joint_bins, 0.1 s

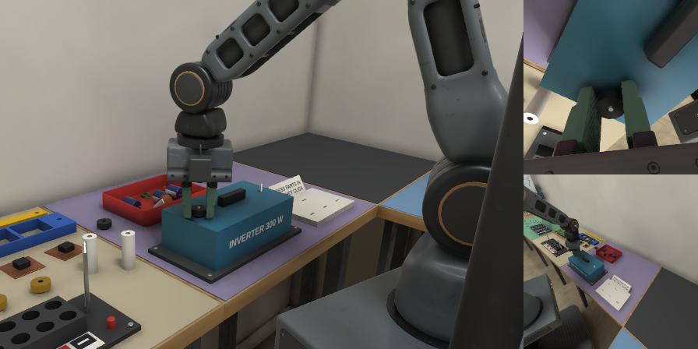R joints -31 14 119 -1 47 60, 387 194 91, 0 -1 -100, -49 -87 0, 23. Torso joints 421. Base. Camera -208 537 378, 75 -58 -32, -59 -80 7

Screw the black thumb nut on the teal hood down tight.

128 128 128 128 128 172 0 128 128 128 128
